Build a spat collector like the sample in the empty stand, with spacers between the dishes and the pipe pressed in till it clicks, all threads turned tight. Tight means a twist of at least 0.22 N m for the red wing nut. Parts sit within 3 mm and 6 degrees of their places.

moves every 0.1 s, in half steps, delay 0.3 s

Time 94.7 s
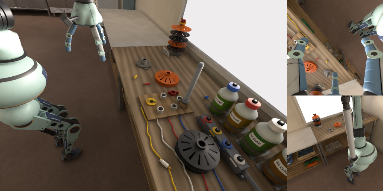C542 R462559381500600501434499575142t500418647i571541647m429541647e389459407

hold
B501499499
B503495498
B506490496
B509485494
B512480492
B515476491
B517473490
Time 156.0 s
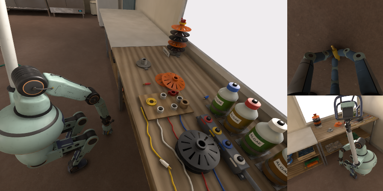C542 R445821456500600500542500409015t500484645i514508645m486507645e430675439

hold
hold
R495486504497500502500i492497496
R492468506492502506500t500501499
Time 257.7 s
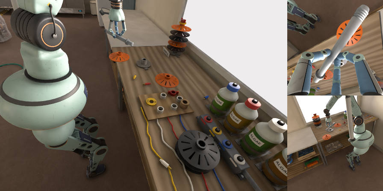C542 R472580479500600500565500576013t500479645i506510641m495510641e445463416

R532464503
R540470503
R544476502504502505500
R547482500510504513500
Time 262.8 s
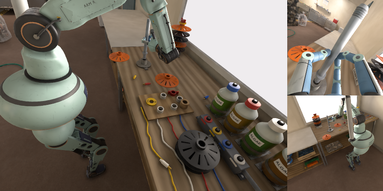C542 R520581481456504590590504544013t500480645i506510641m496510641e501507411

R500510500
R500510500
R500510500
R500512500
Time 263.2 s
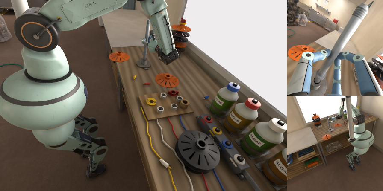C542 R520582481456504590590504544013t500480645i506510641m496510641e502509411

R500512500
R500510500
R499510498
R499512498
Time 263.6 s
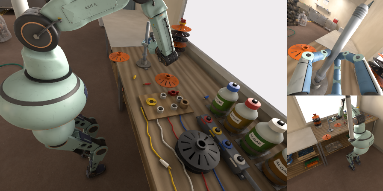C542 R520585482456504590590504544013t500480645i506510641m496510641e502511411

R500512500
R500510500
R500510500
R500512500
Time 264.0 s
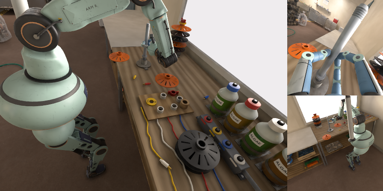C542 R520587481456504590590504544013t500480645i506510641m496510641e503513411

R500510500
R500500500
hold
hold
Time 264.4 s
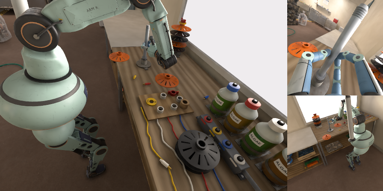C542 R520589481456504590590504544013t500480645i507510641m496510641e504514412

hold
hold
hold
hold
R500504500
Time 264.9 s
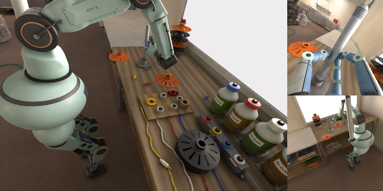C542 R520589481456504590590504544013t500480645i506510641m496510641e504514412

R500506500
R500508500
R500512500
hold
R498514501
hold
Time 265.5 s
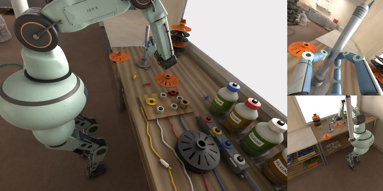C542 R520589481456503590590504544013t500479645i507510641m496510641e504515412

hold
hold
R501514502497500500500
R501516502
R501518502
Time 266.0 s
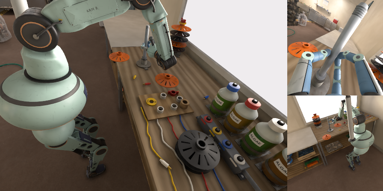C542 R520589481456503590590504544013t500479645i507510641m497510641e504515412

R501520502
hold
hold
hold
R501506504
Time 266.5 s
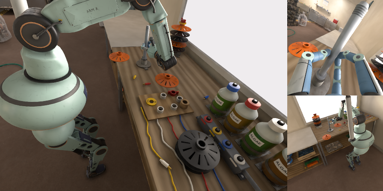C542 R520590481456503590590504544013t500479645i508510641m498510640e504515412

R499496506
R499496506
hold
hold
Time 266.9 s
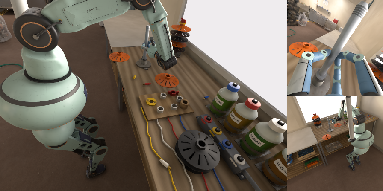C542 R520589481456504590590505544013t500479645i507510641m496510641e504514411

R500500500500500500500
hold
R500500503
hold
R500500500i480482482
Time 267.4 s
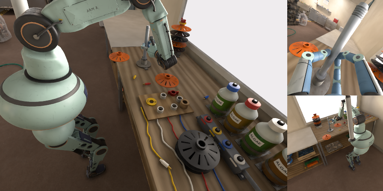C542 R520589481456504590590505544013t500479645i507510641m496510641e504514411

hold
Rm518481481
Ri481482482m517481481
Rt500521490i486487488m513487488
Rt500506497i497496497m502496497
Rt500499500i503500500m497501500
Rt500497500i505501501m495502501
Rt500495500i509503501m492503501
Rt500485500i522508504m477508504
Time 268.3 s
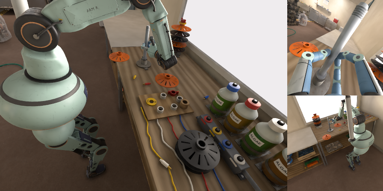C542 R520589480456504590590505544014t500478646i507510641m495511641e504514411

Rt500485501i525509505m476507505
Rt500493501i516505504m482504504
Ri506501502m492501502
hold
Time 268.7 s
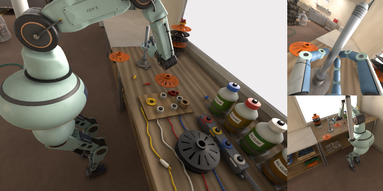C542 R520589481456504590590505544039t500468646i521515644m481516644e504514411

R500500497502500499500
R508500487506500498500
R515498474510502497500
R521496462i499500500
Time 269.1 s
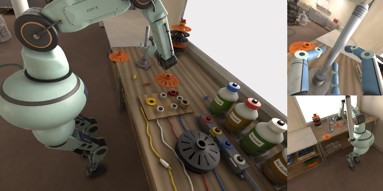C542 R520589481456504590590504544056t500464647i532518647m469518646e504514411

R522492456502500499500
R521480457
R518466464
R513454478496496498500
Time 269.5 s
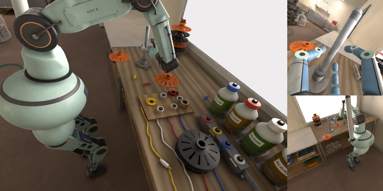C542 R524589474457500590590501543056t500464647i532518647m469518646e506516406

R507446490492490496500
R506442495486484491500
R505442496480478487500
R506442498474472482500
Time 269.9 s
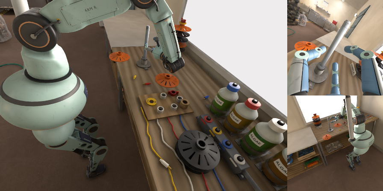C542 R527580467455503589589501545056t500464647i531518647m469518646e504508402

R504440499471466477500
R506440501467462472500
R506440501466458468500
R506442501469454461500
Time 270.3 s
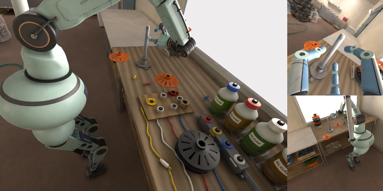C542 R528568466441523577579500561056t500464647i531518647m469518646e498499404

R504440502471452457500
R500440503474452455500
R498442504479450451500
R494442509484450447500
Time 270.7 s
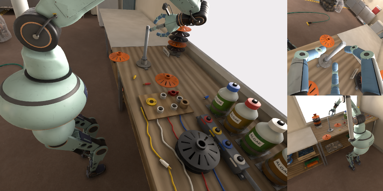C542 R528556465431557545555500584056t500464647i531518647m469518646e493494410

R489446518486452448500
R478456531492454449500
R473472540497456452500
R469486545500460456500
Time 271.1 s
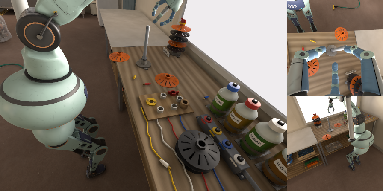C542 R528544465449585511521499598056t500464647i531518647m469518646e483486418

R467498547503466460500
R469512545505470466500
R473524540505476474500
R482538526504484482500
